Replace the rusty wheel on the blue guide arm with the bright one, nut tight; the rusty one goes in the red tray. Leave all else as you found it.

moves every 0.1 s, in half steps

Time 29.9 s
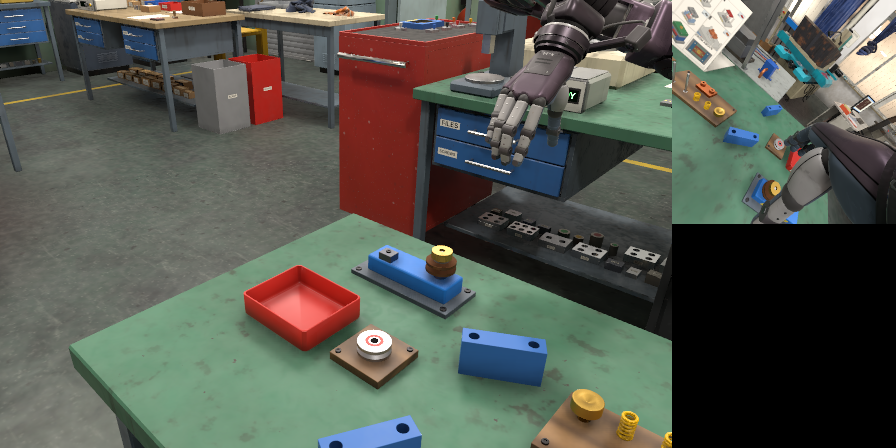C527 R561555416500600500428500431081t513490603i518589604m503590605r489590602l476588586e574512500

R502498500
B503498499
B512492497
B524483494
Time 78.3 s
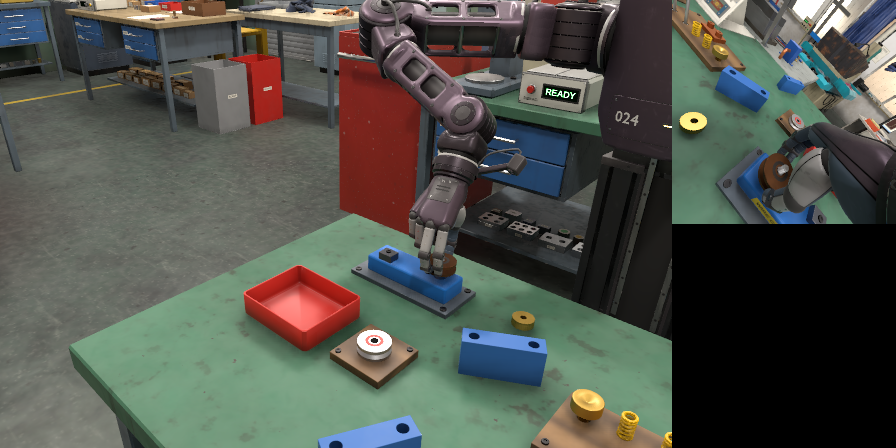C527 R536599420500600500445500417039t513513605i520565605m505565606r491534555l482532550e520528496

Rt500501500i500499500m500499500
Rt500506499i500496500m500497499r500500499l500501499
Rt501512498i499493499m500494498r500500497l501500498
Rt500510498i499495499l501500498
Rt500510498i499493499m500493498r500500498l501500498
Rt500511498r500500498l501500498
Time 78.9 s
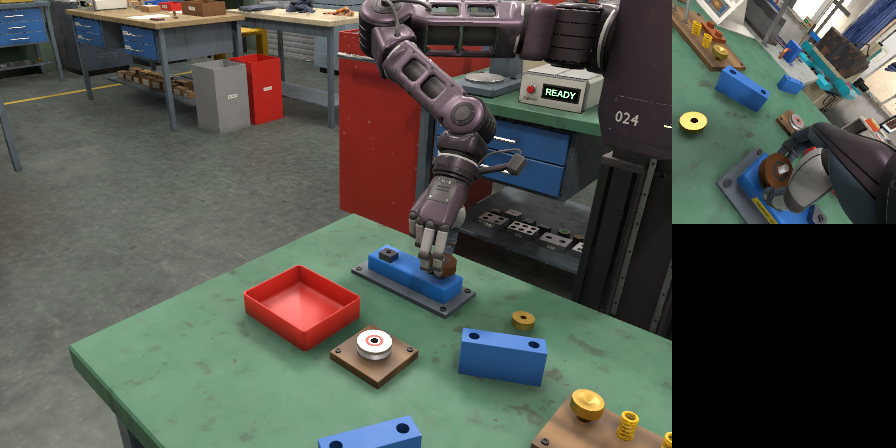C527 R536599420500600500445500417037t513514604i520565605m505564605r492534553l482533548e520528496

R502492498r500500498
R502482500r500500498l500500498
R502466500t501512498m500493498r500500498l500500498
R502454500500502500500t501513498r500500498
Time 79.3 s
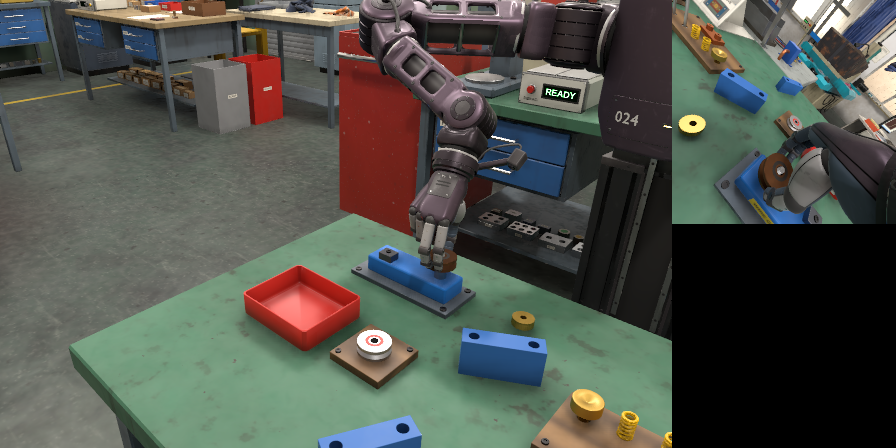C527 R536596420500600500445500417037t513514604i520565605m505564605r492534550l482533545e520527496

R494450496500506500500t501514498i499492499m500492498r500501498l500501498
R482452493500512500500t501515498r500501498
R453466489500528500500
R425480482500544500500r500501499l500501499
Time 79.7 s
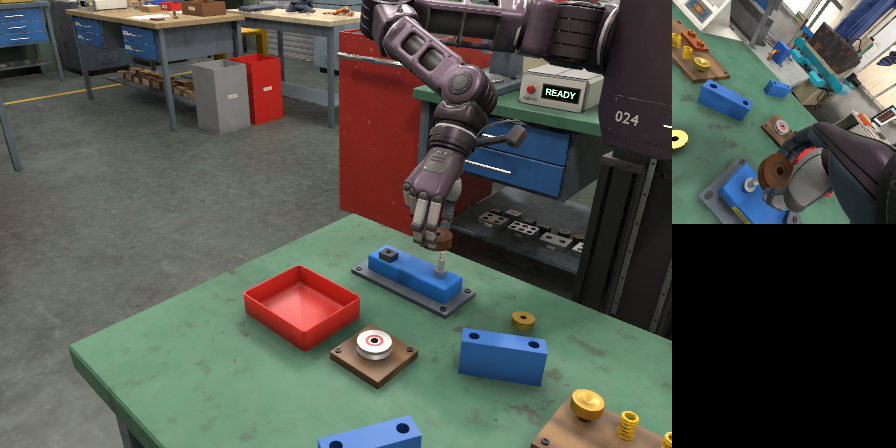C527 R531587419500600500437500422037t513514604i520564605m505563605r492534548l482534544e521522497

R401494477500558500500
R390502474500564500500e495496454
R384504474500568502500e495498446
R382504474500570502500e496500436
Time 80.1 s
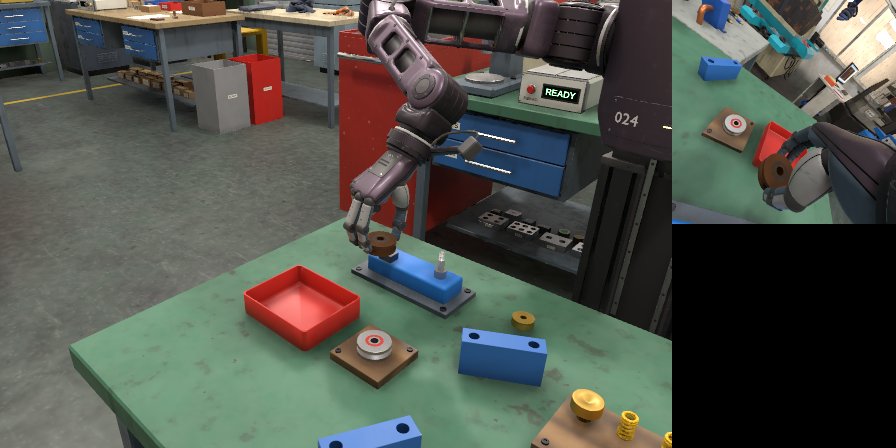C527 R510587415501600500411501455037t513514605i520564605m505563605r492535548l482535543e520521489

R389506476500566502500
R399514478500560502500e500508430
R421528482500548502500e504506430
R445540487500534502500
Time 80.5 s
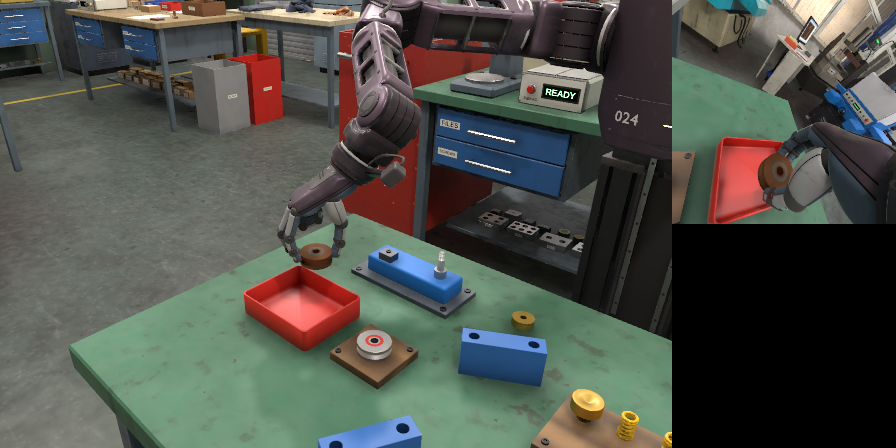C527 R490590410501600500400501494037t513514605i520564605m505563605r492535548l482535543e520522476

R472540494500518502500
R492532498
R502518502
R504506500
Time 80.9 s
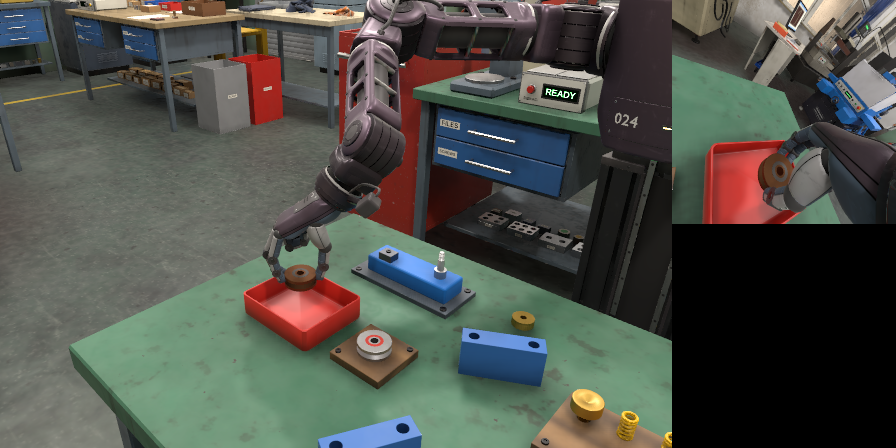C527 R486597410501600500400501502037t513514605i520564605m505563605r492535548l482535543e520526471

hold
hold
R502498500
R502502500
R504510498
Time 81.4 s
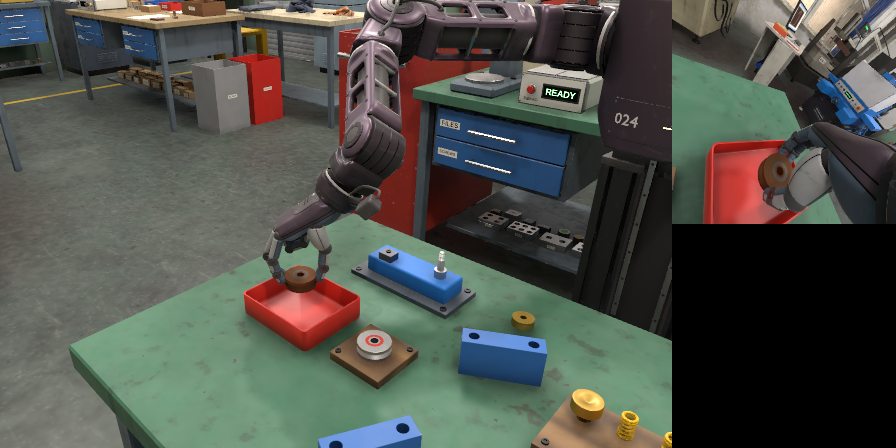C527 R486598409500600500400500502037t513514605i520564605m505563605r492535548l482535543e520526471

R508524496
R510540493
R508546494
R508542494
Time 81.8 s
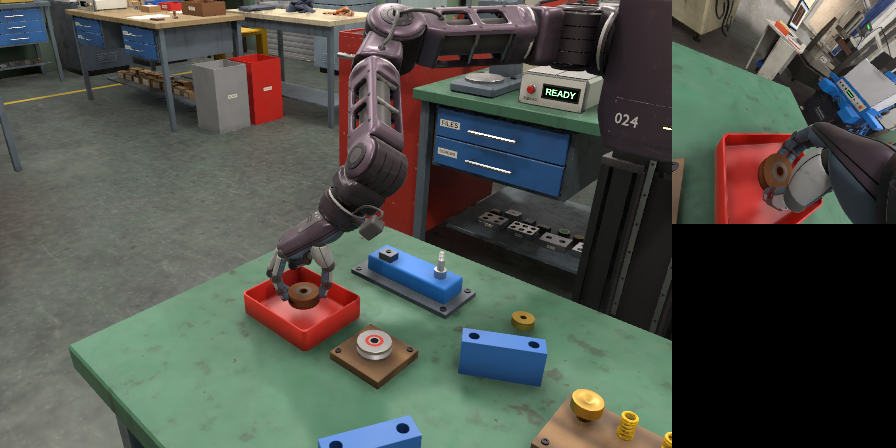C527 R487605408500600500400500502037t513514605i520564605m505563605r492535548l482535543e521530468

R504530496
R504518498
R504508500t500508499i500496500m500496500
Rt501500500i500500501m500499500
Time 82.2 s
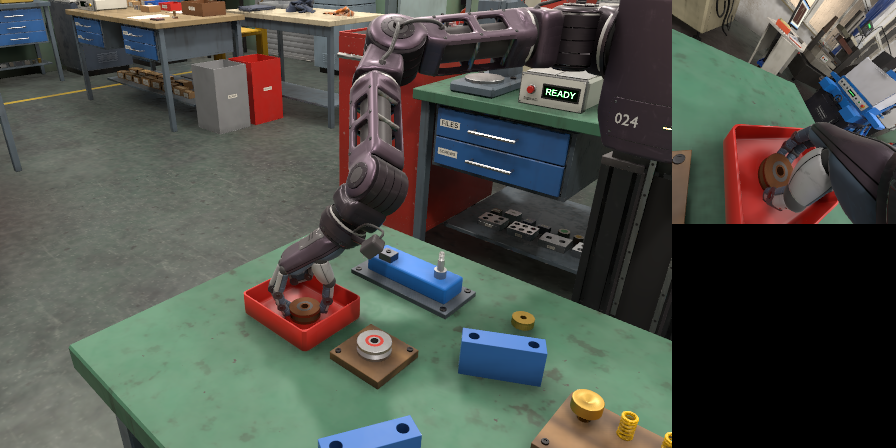C527 R487610408500600500400500502037t513514605i520565605m505564605r492535548l482535543e521533467

Rt500498500i500502500m500502500
Rt500496500i500504500m500504500
Rt500496500i500504500m500504500
Ri500502500m500503500
Rr500500503l501498502
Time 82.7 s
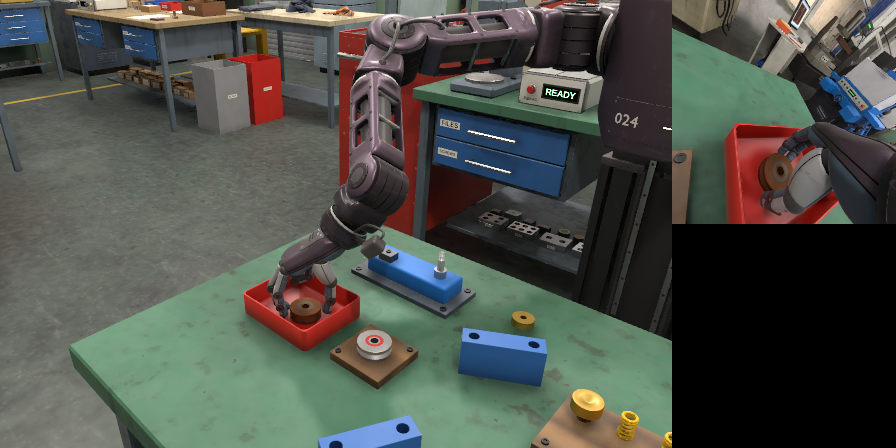C527 R487610408500600500400500502047t513509605i520569606m505568606r492535548l482535543e521533467

Rm500501500r500499503l500499504
Rr500498504l500499504
Ri500501500r500499504
Rr500500504
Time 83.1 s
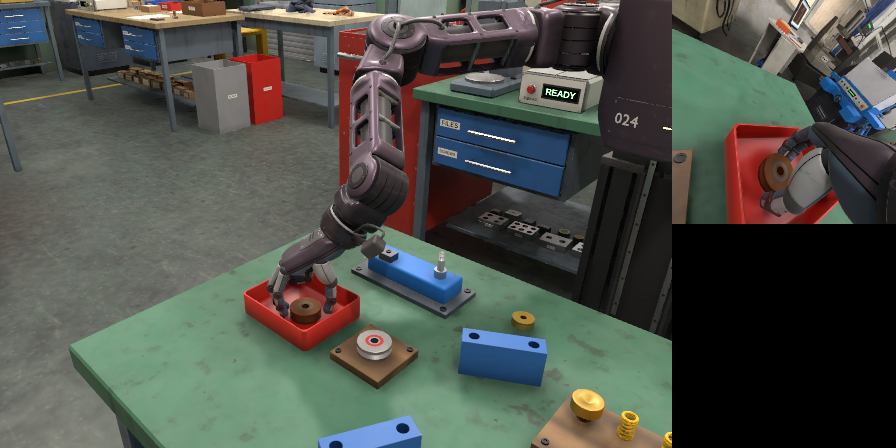C527 R487610408500600500400500502047t513509605i520569606m505569606r492534552l482533547e521533467

Rl500500501
Rt500501500l500500501
Rr500500501l500500501
Rl501500502
R502496500
R502484500
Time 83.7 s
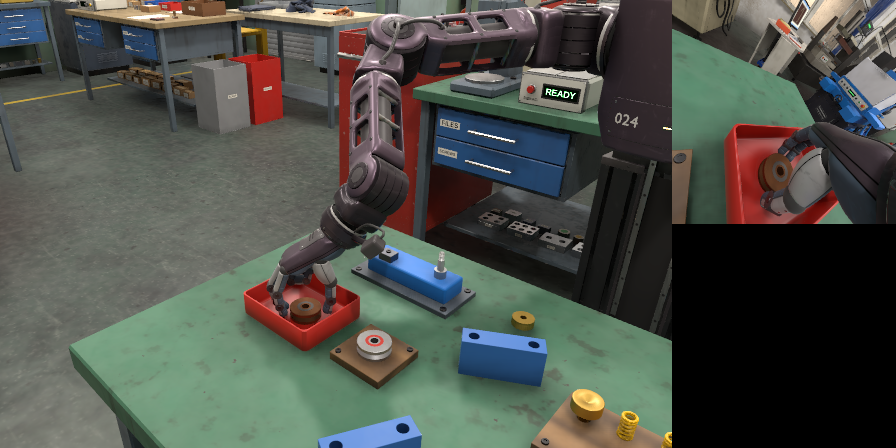C527 R487610408500600500400500502047t513509605i520569606m505569606r492534555l482533549e521533467

R502470500
R508448496500494500500
R515436489500484500500t500497500i500503500m500503500
R534446470500464500500
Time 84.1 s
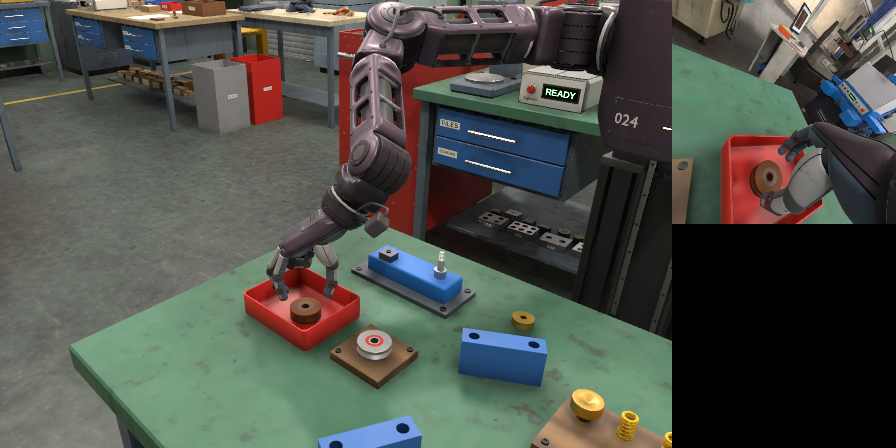C527 R488603407500600500400500499047t513509605i520570606m505569606r492534555l483533550e521528469

R551464453500442500500
R567482436500422500500
R574492432500414500500
R574500432500414500500e503490486
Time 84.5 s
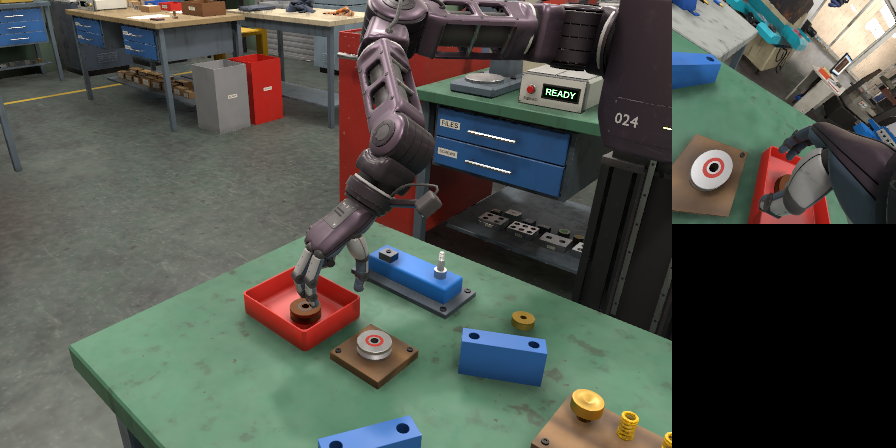C527 R500596396500600500412500452053t513507605i520572606m505572605r492534555l483533550e521525470

R567506440500422500500
R546508457498444500500
R527510476498468500500
R512508491498486500500
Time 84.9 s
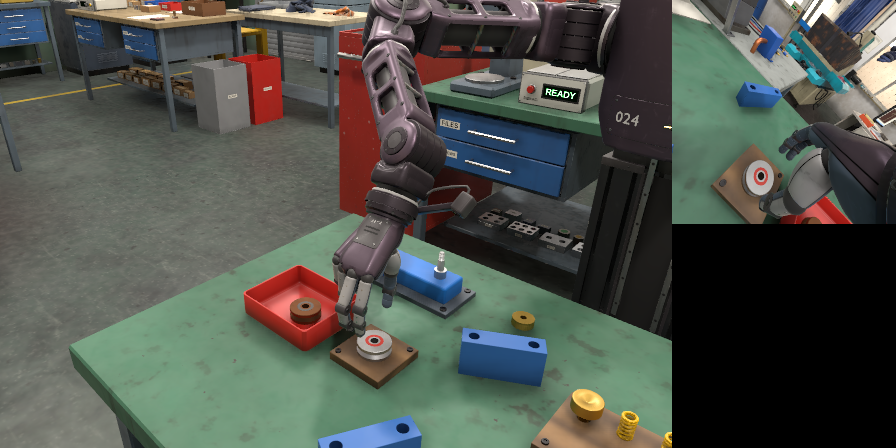C527 R509598387500600500439500421053t513507605i520572606m505572605r492534555l483533550e521524467

R508504496
R506502498
hold
hold
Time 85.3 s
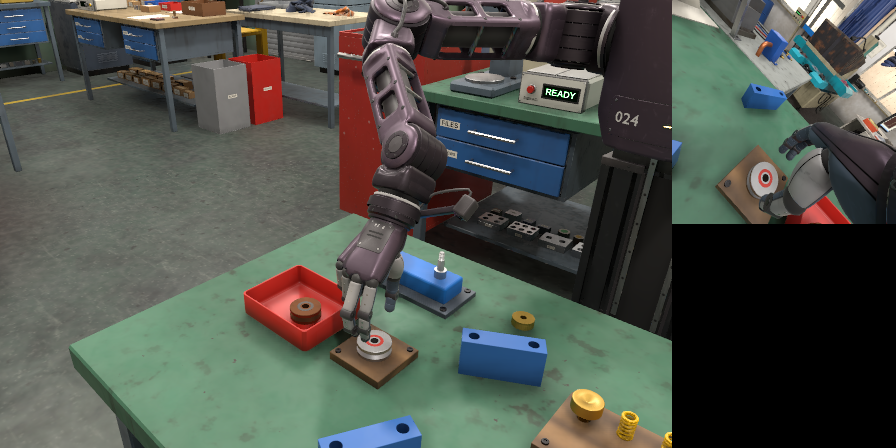C527 R510599386500600500440500420053t513507605i520572606m505572605r492534555l483533550e521525466

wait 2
R502504500
R502512498
R502522498
R502530498
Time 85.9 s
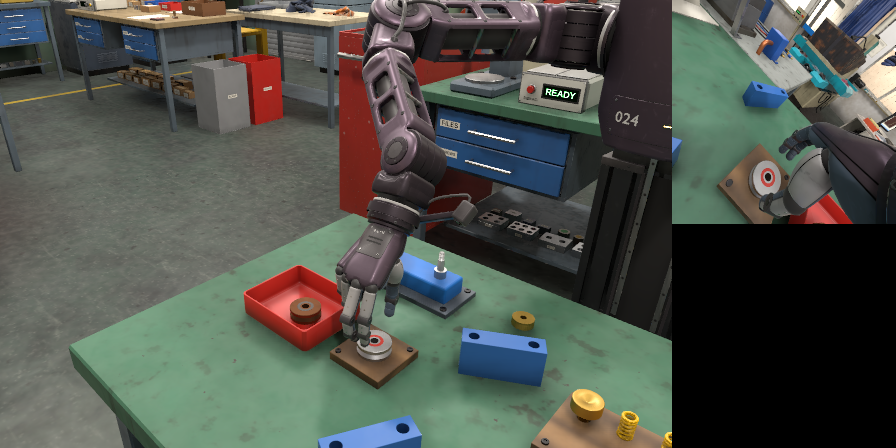C527 R510601386500600500440500420053t513507605i520572606m505572605r492534555l483533550e521527466

R504532498
R504530500t500505500i500497500m500495500
R502520500500500500500
R502512500i500496500m500495500
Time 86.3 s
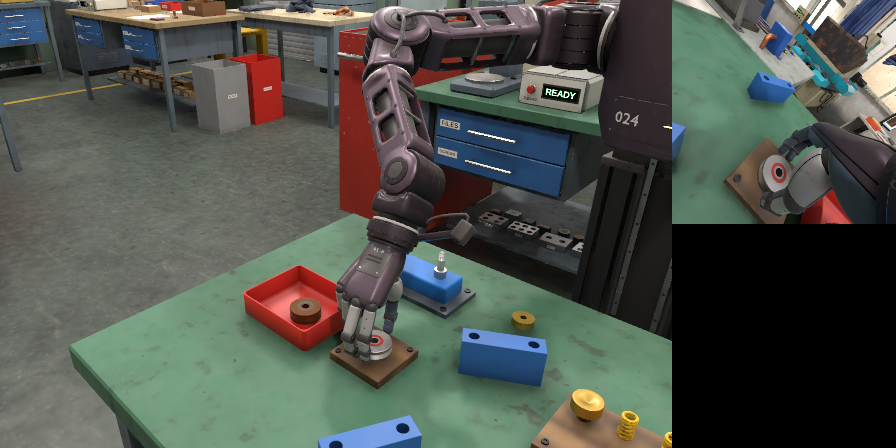C527 R510607386500600500440500420047t513510605i520570606m505568606r492534555l483533550e521531465

R502506500t500504500i500496500m500495500
Rt500504500i500496500m500495500
Rt500504500i500495500m500494500
R502498500t500499500i500495500m500500499
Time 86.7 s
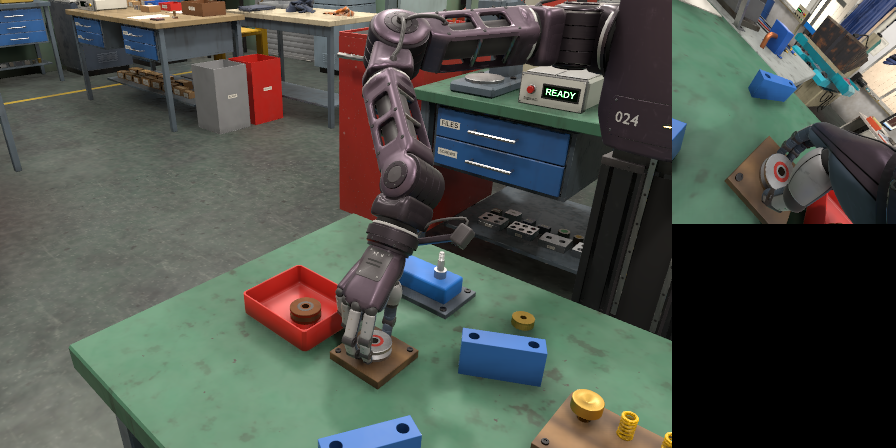C527 R510608386500600500440500420040t513513605i520565606m505564606r492534555l483533550e521531464

Ri500494500
Rt500505499i500498499m500497499
Rt500512498i499497499m500494499r500500498l500500499
Rl500500498
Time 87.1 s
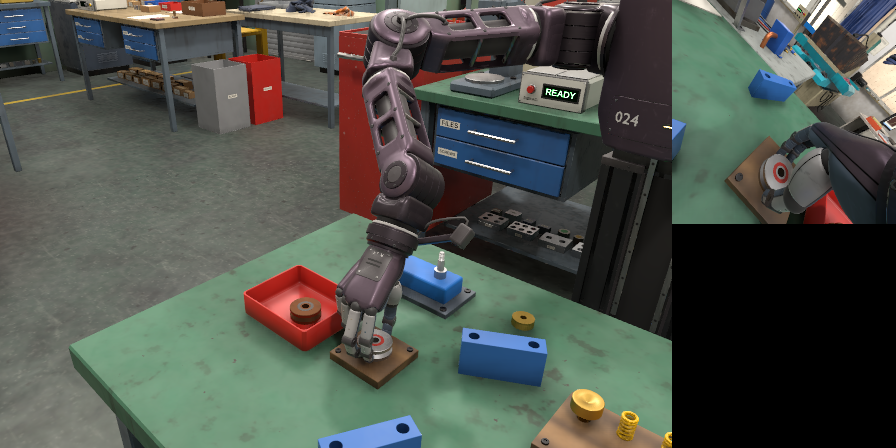C527 R510608386500600500440500420038t513512604i520564605m505563605r492534555l483533550e521531464

Rt501511499i499496499m500495499r500500497
R504492500t501511499i500495499m500494499l500500498
R504480500r500500498l500500498
R508462508t501512498r500500498
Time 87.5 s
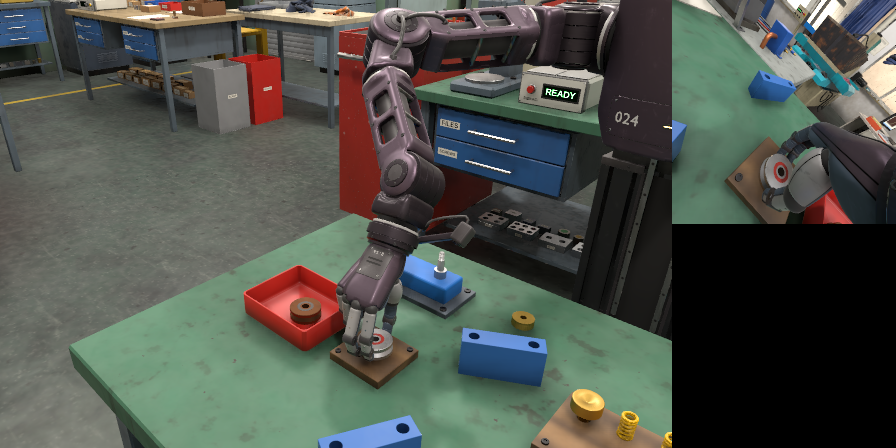C527 R510607386500600500440500420038t513513605i520564605m505563605r492534552l482533547e521530465

R519446521500498500500m500493498r500500498l501501498
R534436542500496500500t501513498i499494499r500500498
R549436561500496500500t500514498i499493499m500492498r500500498l500500498
R560442575502496500500t500515497r500500498l500500498e496458574
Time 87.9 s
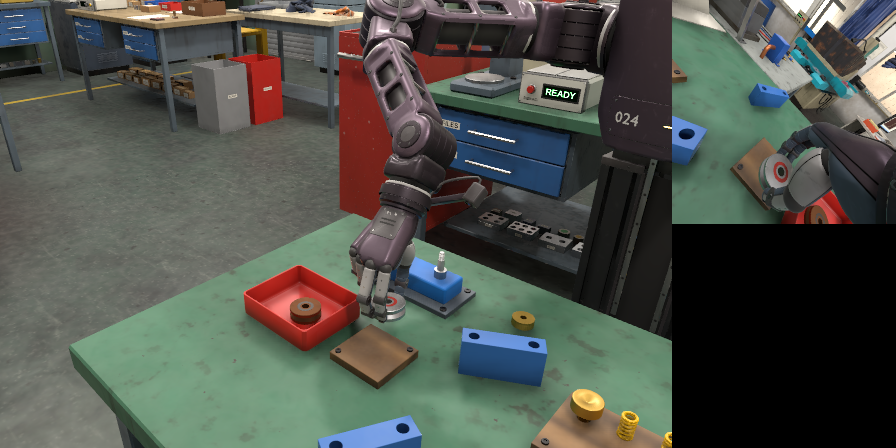C527 R515596393500600499442499419037t513513605i520564605m505563605r492534550l483534545e520523474

R565448581502494500500e500464576
R565460581r499501499l500501499e502476576
R562476579500496500500e504490572
R560492573e504500564
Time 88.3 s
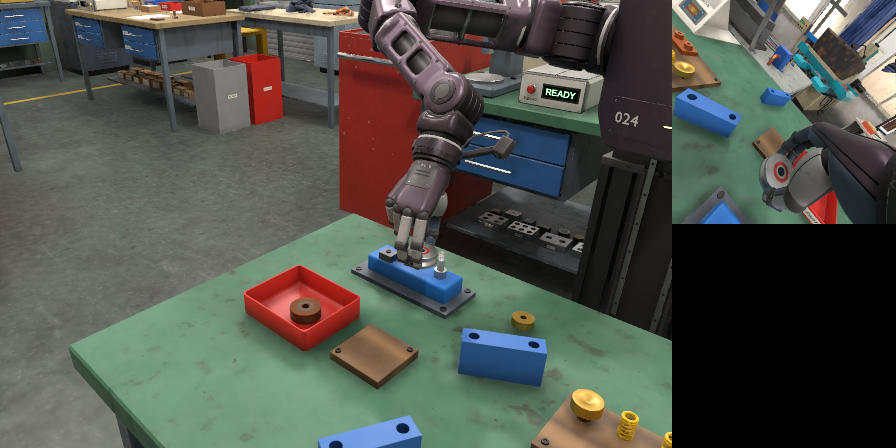C527 R526588407500600500444499417037t513514604i520564605m505563605r492534548l482534543e520518489

R552502563
R541508548502500498500r500501499
R526510529
R513508513
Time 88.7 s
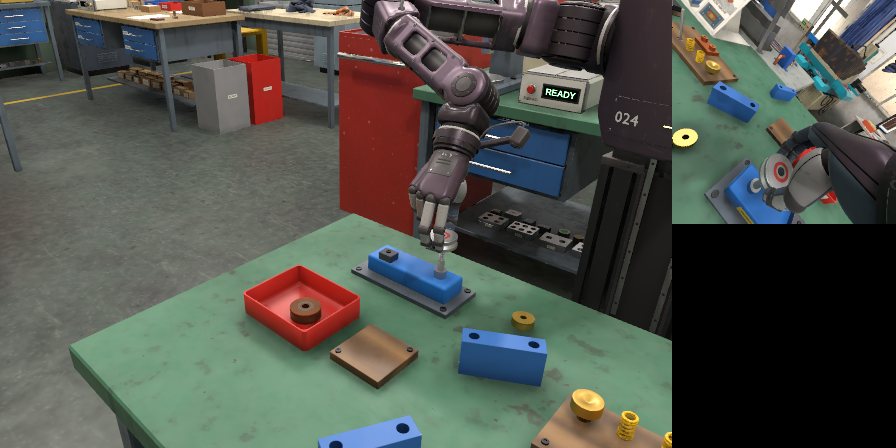C527 R535589420500600500445500417037t513514604i520564605m505563605r491535547l482535543e521520496

R506502504
hold
hold
hold
R502502500
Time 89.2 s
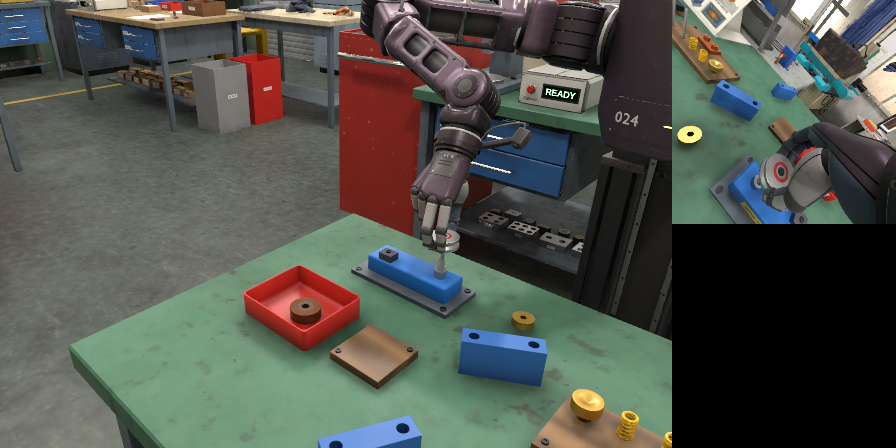C527 R536589420500600500444500417037t513514604i520564605m505563605r492535547l482535543e521521497

R502506498
R500512498
R500514498
R502516500e498522504
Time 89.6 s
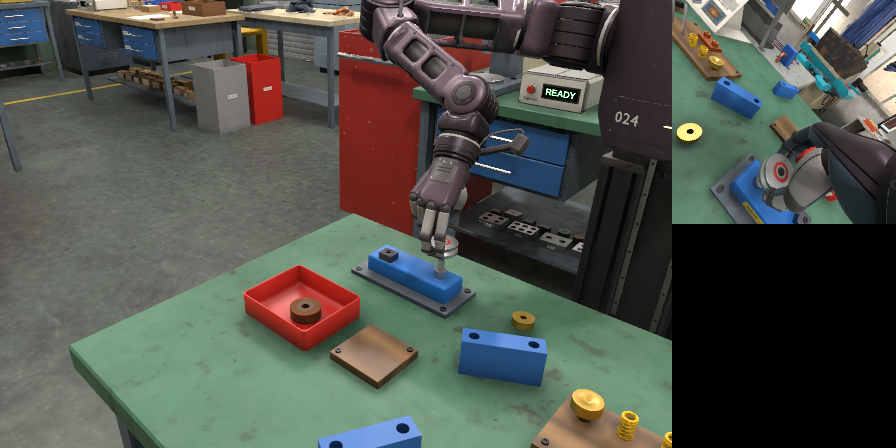C527 R536592420500600500445500417037t513514604i520564605m505563605r492535547l482535543e521522496

R504520500e498530504
R502524500
R502528500m500491497r500501499
R502526500
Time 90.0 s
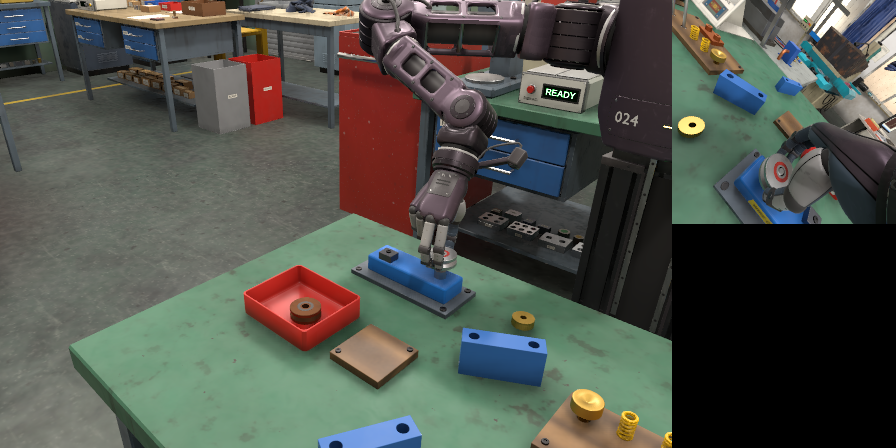C527 R536597420500600500444500417037t513514604i520564605m505563605r492536547l482535543e520527496

R502520500
hold
R502502500
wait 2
Rt500508499i500496500m500496499
Rt501500500i500500501m500499500
Rt500498500i500502500m500502500
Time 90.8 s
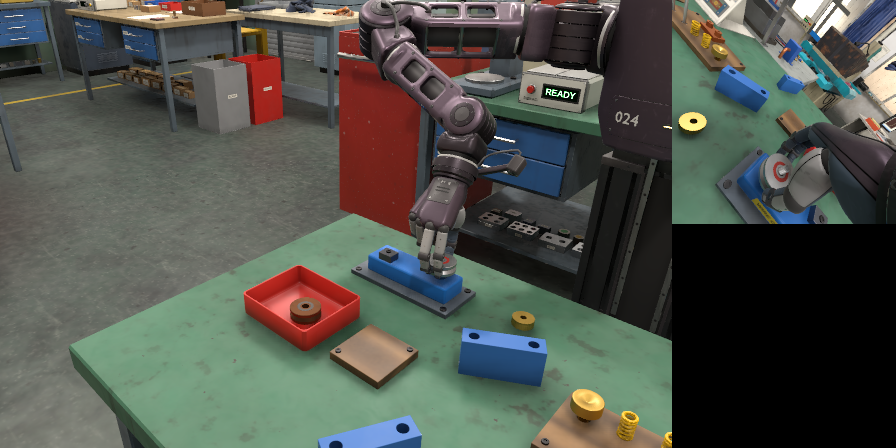C527 R536599420500600500444500417039t513512604i520565606m505564605r492536547l482535543e520529496

Rt500496500i500504500m500504500
Rt499495500i500505499m500506500r500500501l500500501
Rt499497500r500498505l501498502
Rr500499504l500499504
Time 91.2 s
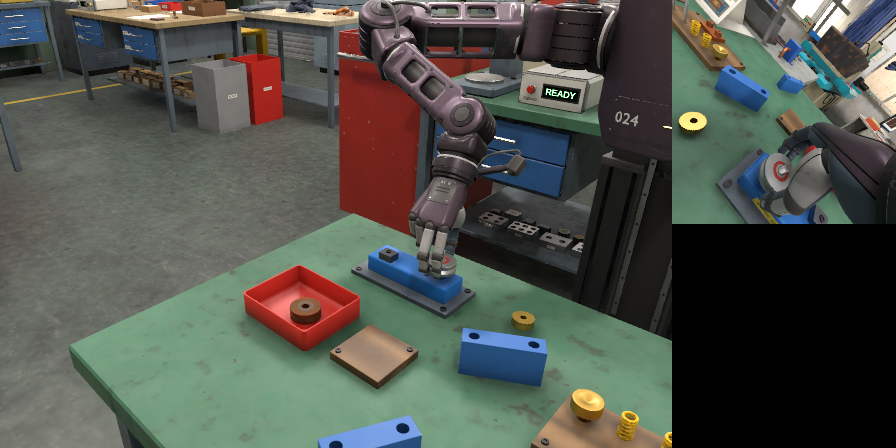C527 R536599420500600500444500417049t513508604i520569605m505570605r492535550l482533545e520529496

Rr500498504l500499503
Rr500499504
Rr500499504l500500501
R502494500r500500503l500500501
